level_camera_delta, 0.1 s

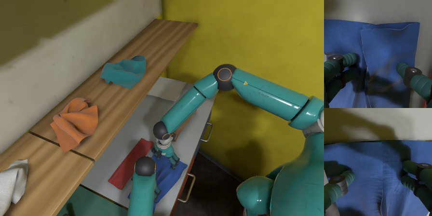R -45 821 456, -1 100 0, 85 1 -53, 65, tips 0 -41 145, 12 41 147, -12 40 147. L -130 816 323, -13 99 8, -84 -16 52, 52, tips 0 34 146, 12 -35 146, -12 -35 146. Base. Camera 1659, -5 71 70, 100 7 0

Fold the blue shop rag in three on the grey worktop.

R500502501500500501500t500500500i500499501m500500500 L505500496503500505499t500501500i500501500m500501500 B500500500
